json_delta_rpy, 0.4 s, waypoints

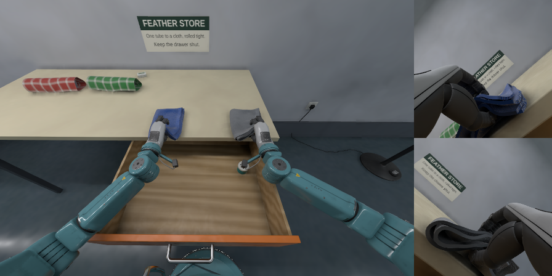R 613 -199 839, 79 0 -61, 61 0 79, 32, tips 15 25 124, 21 70 125, 4 73 125. L 614 179 840, 79 0 -61, -61 1 -79, 29, tips 15 -26 124, 21 -70 125, 4 -71 125. Base. Head 0 49. Camera 185 0 1268, 66 0 -75, 0 -100 0

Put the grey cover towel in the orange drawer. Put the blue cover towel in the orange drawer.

{"right": {"position": {"x": -1.9, "y": 0.9, "z": -3.7}, "grip": 0.23, "thumb": {"thumb_x": 0.1, "thumb_y": 4.1, "thumb_z": -0.3}, "index": {"index_x": 0.0, "index_y": -3.9, "index_z": 0.0}, "middle": {"middle_x": 0.0, "middle_y": -7.9, "middle_z": -0.1}}, "left": {"position": {"x": -1.8, "y": -0.2, "z": -3.2}, "rotation": {"roll": 0.0, "pitch": -0.2, "yaw": 0.0}, "grip": 0.15, "thumb": {"thumb_x": 1.0, "thumb_y": -12.0, "thumb_z": -2.5}, "index": {"index_x": 0.0, "index_y": 8.9, "index_z": -1.7}, "middle": {"middle_x": 0.0, "middle_y": 6.0, "middle_z": -1.7}}, "base": {"forward": -0.1, "left": -0.2, "turn_left": 0.0}}
